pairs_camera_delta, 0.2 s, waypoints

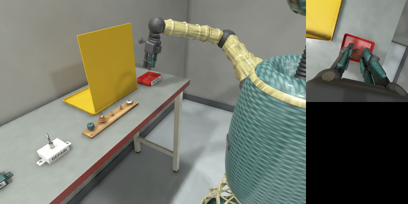R -22 -220 1109, -18 74 65, 55 -48 69, 29. Base. Camera 502, -4 -85 -52

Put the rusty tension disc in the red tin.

position x=-2 y=+9 z=+22 rotation rx=+0.9 ry=+0.1 rz=-0.2 grip=-17 | base forward=+0 left=+0 turn_left=+0.0
